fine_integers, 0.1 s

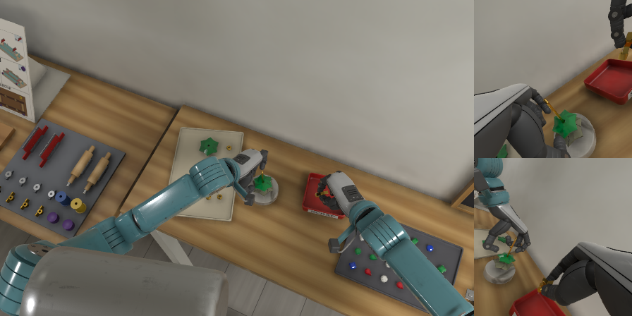R 491 -92 1021, 11 41 -91, 75 56 34, 0, tips 15 38 124, 17 55 125, 6 45 63. L 483 72 959, 2 -20 -98, -100 -1 -2, 29, tips 16 -17 107, 16 -78 107, 6 -43 74. Base. Camera 68 -161 2038, 37 25 -89, 45 -89 -7
49116,-9213,102145,-12758,-27106,-6527,0,1522,3798,12388,1655,5504,12500,624,4478,6258,48311,7224,95933,21289,-21144,2414,2874,1602,-1658,10667,1631,-7752,10720,647,-4312,7403,0,0,0

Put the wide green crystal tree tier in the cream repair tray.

49103,-9212,102146,-12755,-27104,-6529,57,1612,4685,12095,1807,4686,12239,621,4479,6246,48283,5960,95333,21379,-21070,2434,2853,1522,-1632,10681,1634,-7758,10714,647,-4327,7349,-3,3,1
